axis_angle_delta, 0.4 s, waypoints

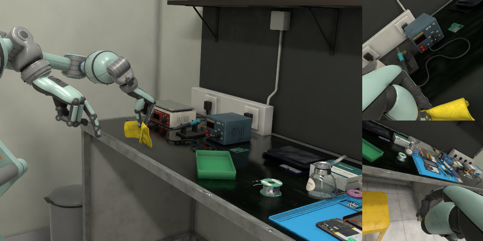R 488 -187 192, 1 0 -100, 100 9 1, 0, tips 33 78 94, 29 109 121, 5 40 64, -10 38 59. L 492 405 77, -5 -4 -100, -70 -71 6, 0, tips 14 -35 126, 23 -49 125, 6 -51 126, -10 -43 55. Camera 911 -1066 460, -18 95 -23, 98 20 4

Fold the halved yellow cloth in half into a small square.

right position: 0.0 0.0 0.0; thumb: 0.0 0.0 0.0; index: 0.0 0.0 0.0; middle: 0.0 0.0 0.0; ring: 0.0 0.0 0.0
left position: -1.8 -1.8 2.4; rotation: -0.69 0.72 -0.01 6.4; gripper: 0.0; thumb: 0.3 -1.9 -0.6; index: -0.2 0.8 -0.3; middle: 0.0 0.8 -0.4; ring: 0.0 0.0 0.0
